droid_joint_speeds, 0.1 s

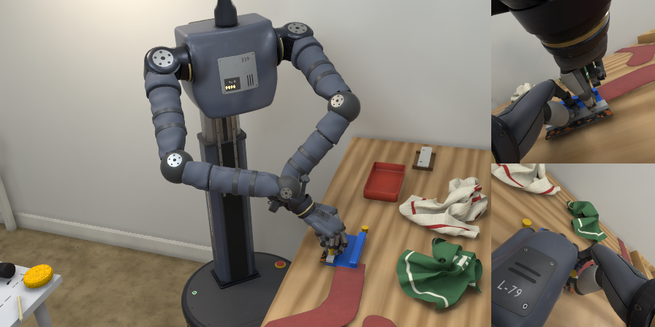R joints 52 13 -75 73 44 -44 15, 575 61 37, 4 4 -100, 69 73 6, 10, tips 15 35 123, 24 58 125, 5 61 125, -10 40 61, -21 40 55. L joints 72 2 -131 82 -153 101 -19, 547 88 32, 51 18 -84, -55 -68 -48, 0, tips 16 -47 122, 21 -53 126, 8 -52 123, -10 -43 56, -22 -41 51. Torso joints 771. Camera 1695 -594 1025, -82 31 -48, 39 92 -7

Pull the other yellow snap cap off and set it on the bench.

[0.00, -0.01, 0.00, -0.02, 0.01, 0.00, -0.01, 1.00, 0.000, 0.000, 0.000, 0.000, 0.000, 0.000, 0.000, 0.000, 0.000, 0.001, 0.010, -0.014, -0.001, 0.006, -0.012, 0.00, 0.00, 0.00, -0.01, 0.00, -0.01, 0.00, 1.00, 0.000, 0.000, 0.000, 0.000, 0.000, 0.000, 0.000, 0.000, 0.000, 0.000, 0.000, 0.000, 0.000, 0.000, 0.000, 0.000]
